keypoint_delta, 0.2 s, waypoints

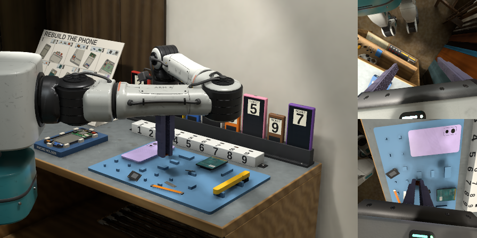R -30 575 1495, 0 100 0, 80 0 60, 12. L -620 458 1490, 0 100 0, -100 0 -3, 128. Camera 639, 0 31 95, 100 -1 0

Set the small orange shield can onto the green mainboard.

R463500539503500504494500500 L500500500499501500499501500
